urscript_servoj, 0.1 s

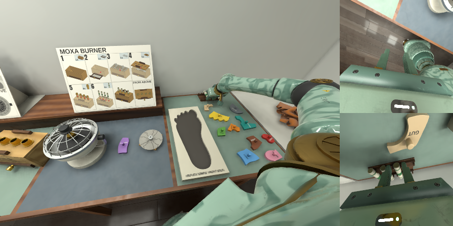R joints 77 78 -85 80 82 -51 -129, 546 -599 35, 48 -21 -85, 40 92 0, 29. L joints 1 118 19 122 148 -100 56, 384 365 260, 0 2 -100, -20 -98 -2, 38. Torso joints 267. Base. Head -32 45. Camera 165 -43 504, 61 -37 -70, -52 -85 0
servoj([1.3405, 1.3548, -1.4893, 1.4017, 1.4360, -0.8926, -2.2579]) # right
rq_move(188) # right
servoj([0.0168, 2.0557, 0.3358, 2.1232, 2.5755, -1.7430, 0.9784]) # left
rq_move(168) # left
set_torso([0.267])
set_base([0.000, 0.000, 0.0000])
set_head([-0.5514, 0.7802])

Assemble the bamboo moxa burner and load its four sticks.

servoj([1.3149, 1.3348, -1.4964, 1.3740, 1.4182, -0.8547, -2.2652]) # right
servoj([0.0196, 2.0544, 0.3344, 2.1245, 2.5758, -1.7443, 0.9792]) # left
set_base([0.000, 0.000, -0.0002])
set_head([-0.5489, 0.7802])
